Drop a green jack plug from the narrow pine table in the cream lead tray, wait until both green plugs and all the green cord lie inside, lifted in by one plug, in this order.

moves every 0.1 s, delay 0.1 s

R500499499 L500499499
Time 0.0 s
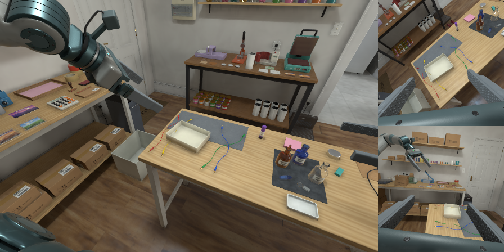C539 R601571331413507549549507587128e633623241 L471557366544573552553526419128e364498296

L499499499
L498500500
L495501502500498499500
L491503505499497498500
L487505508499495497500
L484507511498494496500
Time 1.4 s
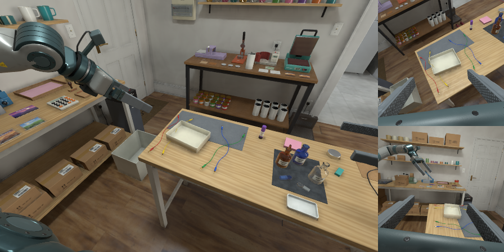C539 R601571331413507549549507587128e633623241 L457569378543572554570510430128e353523300

L493547516491492494500e498560522
L499551514490492495500e502563526
L507554512490494496500
Re500500500 L515556511490495497500e514568534
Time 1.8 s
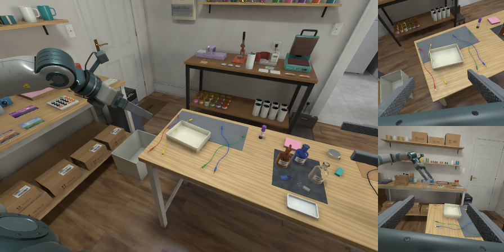C539 R601571331413507549549507587128e633623241 L454584384544575550577498436128e352541306

L524557508490496497500e519568535
L532555506491497498500e527565538
R500499498 L539553503491499500500e534560541
L545551501492501501500e539555541
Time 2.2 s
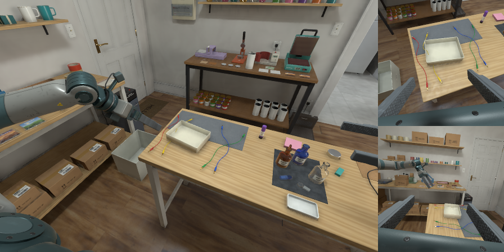C539 R601570331413507549549507587128e633622241 L462605387544579543580487441128e359567320

L550548498492502502500e542548541
L553544495493503503500e547542541
L555539493495504504500e550536540
L556535492496504505500e552531539
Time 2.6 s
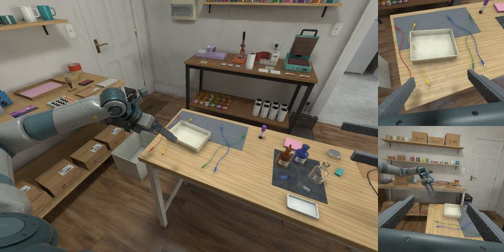C539 R601571331413507549549507587128e633623240 L475620387543583535579483441128e370578329

L555530491498505506500e553524537
L553526490499505506500e553520534
L550522489500505507500e552515531
L547518488501505506500e550513527
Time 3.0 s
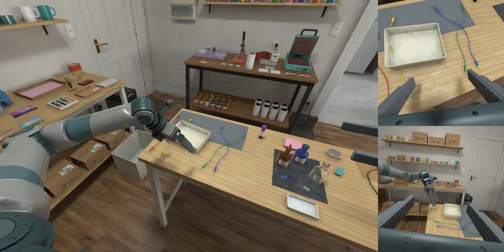C539 R601571331413507549549507587128e633622240 L493631385540587530577486438128e386587341

L543514489501505506500e548508525
L538511490502505506500e544504522
L534508491503505506500e540502519
L529506492503504505500e535501515
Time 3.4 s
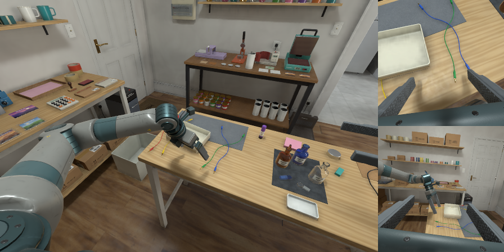C539 R601571331413507549549507587128e633623240 L509637381534590528574493433128e405590351

L524505493503503504500e530501512
L519503494502503503500e525499510
L514502496502502502500
L509500497
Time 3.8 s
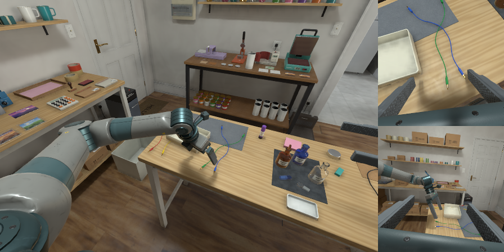C539 R601571331413507549549507587128e633623240 L517639379531590530572498430128e412591354

L504500498501501501500
hold
hold
hold
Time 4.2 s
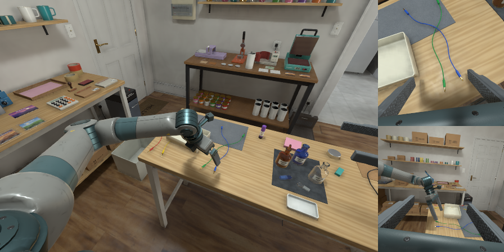C539 R601571331413507549549507587128e633623240 L519639379530590530571500429128e415590355

hold
hold
L499498498
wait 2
L499499499
hold
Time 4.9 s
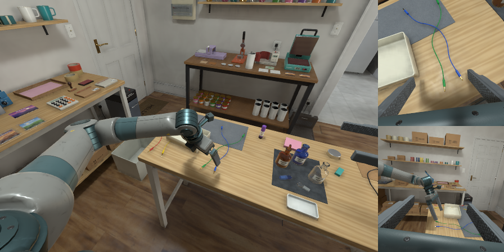C539 R601571331413507549549507587128e633623240 L519639379530590530570500429128e414590355

hold
L498506497499500500460
L498514495499501500460
L498523493499501500460
L498528494500502500460
L499529496500502500460
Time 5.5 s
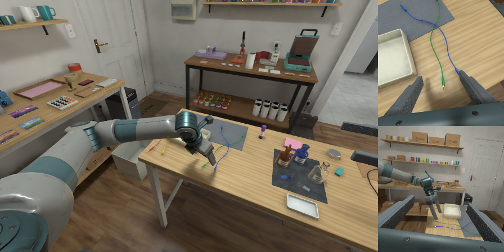C539 R601571331413507549549507587128e633623240 L518643378530591529570500429088e414592354

L500527497500502500460
L501521499500502500460
L501515499500501500480
L501508500
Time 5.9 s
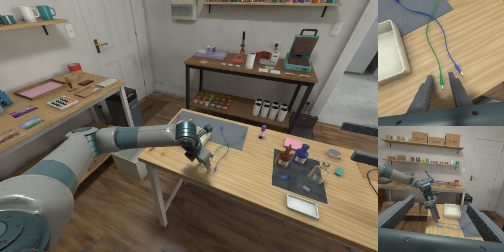C539 R601571331413507549549507587128e633623240 L519653377531591528568500427028e413597352

hold
hold
L499499499500500500472
L499499499
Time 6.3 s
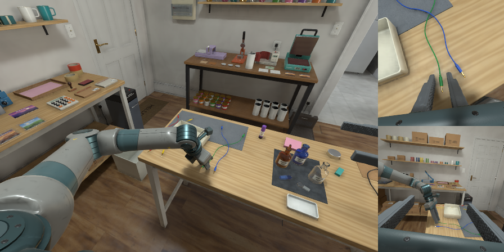C539 R601571331413507549549507587128e633623240 L519655377531591528568500427028e413598352

hold
hold
hold
hold
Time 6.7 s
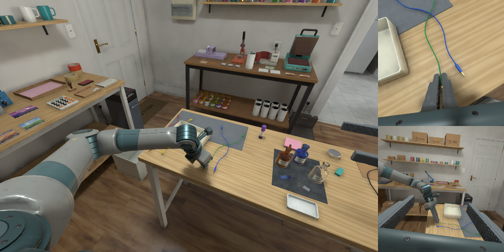C539 R601571331413507549549507587128e633623240 L519654377531591528568500427007e413598352

hold
L499491499
L500480500
L502463502e505480510
L505449506501500500500
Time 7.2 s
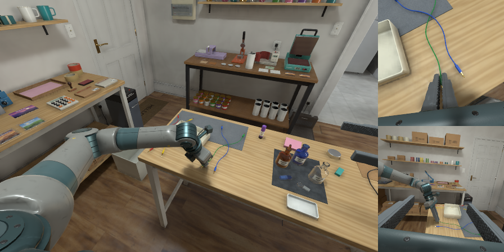C539 R601571331413507549549507587128e633623240 L519649377531591528568500427007e414595353

L511439511
L516435516501501500500
L520433520501501500500
L521432522502501500500
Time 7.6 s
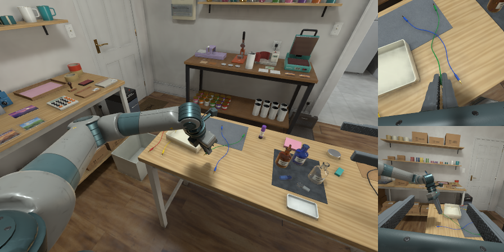C539 R601571331413507549549507587128e633623240 L523632381531591529568500427007e417588357

L521431523
L521431523503500499500
L521432522
L521432522503501499500
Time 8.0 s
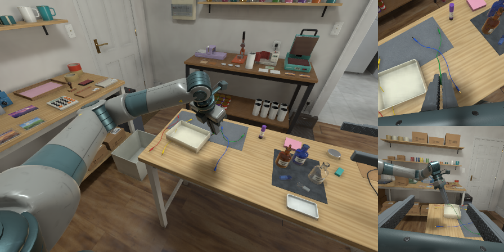C539 R601571331413507549549507587128e633623240 L530610389531590531567502426007e426577362

L521432522503501500500
L519434521
L515441516503500500500
L510450511
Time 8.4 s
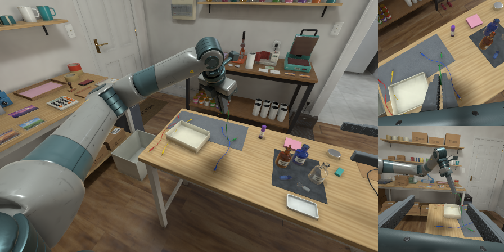C539 R601571331413507549549507587128e633623240 L537589396532589533567503426007e437564366

L505461506502501501500
L501469503502501501500
L496473503502501502500
L491474505
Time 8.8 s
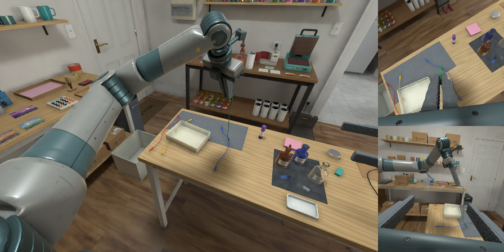C538 R600570334413507548549507587128e633622244 L538575401531589535567506426007e441554369

L484467510502501502500
L478462514502500502500
L471461518503501503500
L465467521503500504500
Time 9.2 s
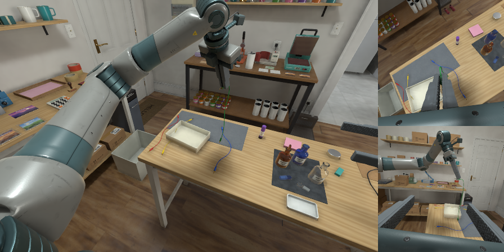C539 R598573328413507549549507587128e630625237 L530566400529589536565509425007e438549364

L458478526504500505500
L454488530504500505500
L450496533504500505500
L449498534504500506500
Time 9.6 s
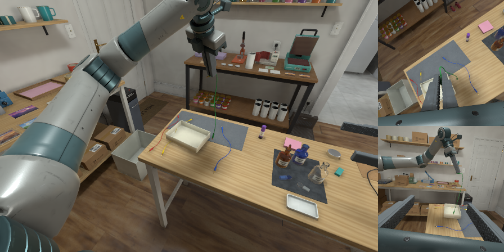C538 R600570334413507548549507587128e633622244 L518558415524589540565516425007e432543367

L448499534504500506500
L450499533504500506500
L453499530504500506500
L458499527503500506500
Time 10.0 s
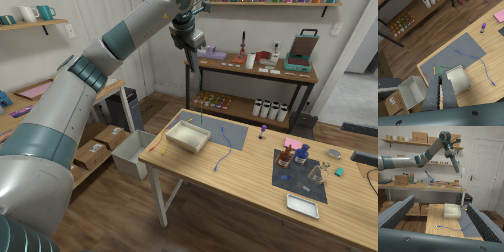C539 R601571331413507549549507587128e633623240 L505559422519588543563522426007e426543364

L464499523503499505500
L470499519502499505500
L476499514
L482499510501500503500
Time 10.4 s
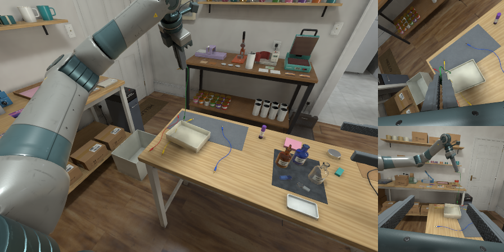C539 R601571331413507549549507587128e633623240 L492559431513588545562528427007e420542362

L489499505
L495499502501500501500
hold
hold
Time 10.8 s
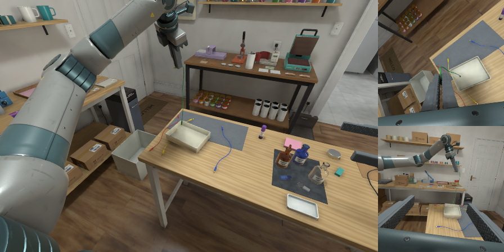C539 R601571331413507549549507587128e633623240 L490559433512588546561530427007e419542362

hold
hold
hold
L499499498
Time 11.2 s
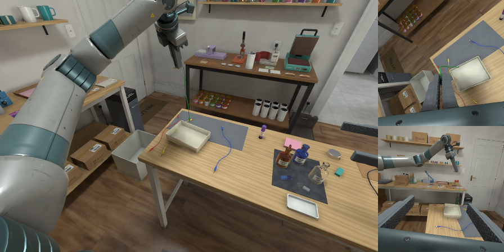C539 R601571331413507549549507587128e633623240 L490559433512588546561530427007e419542362

hold
hold
hold
hold
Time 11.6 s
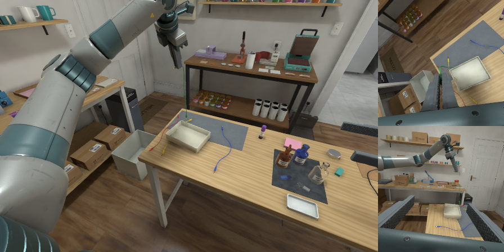C539 R601571331413507549549507587128e633623240 L489559433512588546561530427007e419542362

hold
hold
hold
hold
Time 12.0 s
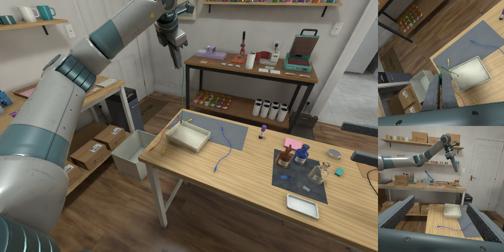C539 R601571331413507549549507587128e633623240 L489559433512588546561530427007e419542362

hold
hold
hold
hold
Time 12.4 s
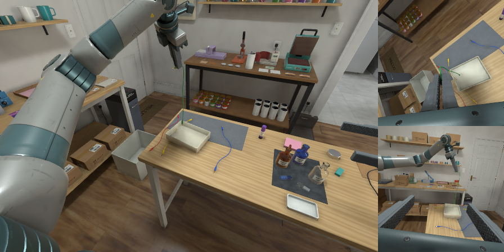C539 R601571331413507549549507587128e633623240 L489559433512588546561530427007e419542362

hold
hold
hold
hold
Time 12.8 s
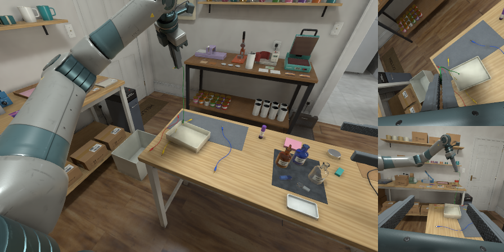C539 R601571331413507549549507587128e633623240 L489559433512588546561530427007e419542362

hold
hold
hold
hold
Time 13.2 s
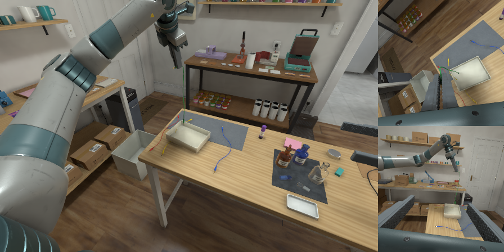C539 R601571331413507549549507587128e633623240 L489559433512588546561530427007e419542362

hold
hold
hold
hold
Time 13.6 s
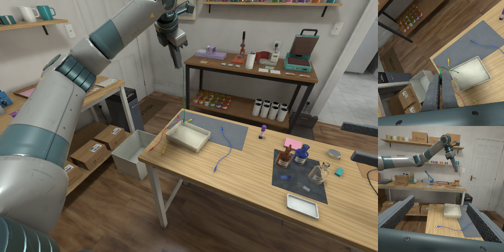C539 R601571331413507549549507587128e633623240 L489559433512588546561530427007e419542362

hold
hold
hold
hold
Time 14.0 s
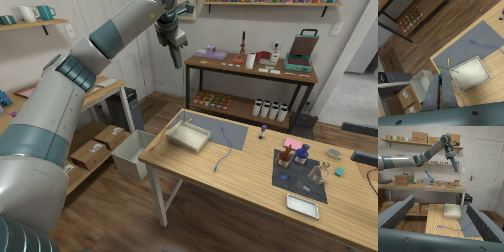C539 R601571331413507549549507587128e633623240 L489559433512588546561530427007e419542362

hold
hold
hold
L499503500
L498508500
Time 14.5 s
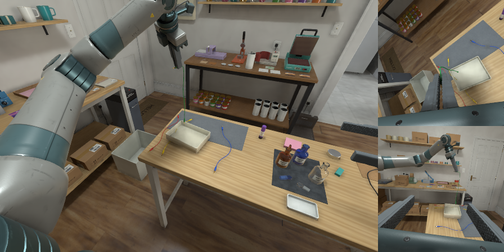C539 R601571331413507549549507587128e633623240 L489559433512588546561530427007e419542362

L496517502
L495525502
L499533502
L505535499500501499500
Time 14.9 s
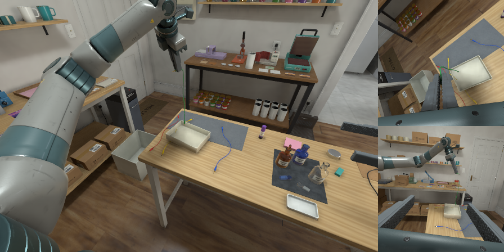C539 R601571331413507549549507587128e633623240 L489563433512588546561530427007e417545362

L517531493500501498500
L528524488500501497500
L535518483499501497500
L538516482498502497500
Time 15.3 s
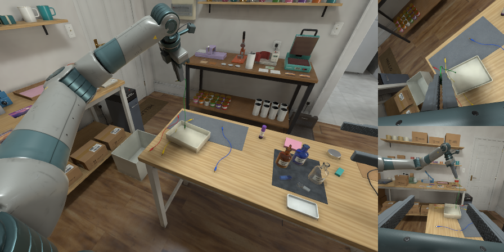C539 R601571331413507549549507587128e633623240 L493574432514588546561529427007e417551362

L536518482498503497500
L533523483498503497500
L527529484499503497500
L521534484499503497500
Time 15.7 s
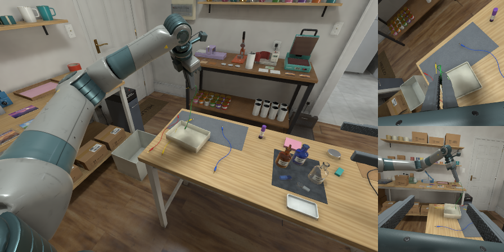C539 R601571331413507549549507587128e633623240 L505581427517588544560526425007e422554364

L514537482499504498500
L507537479499504498500
L499536476498505498500
L493535474498506498500
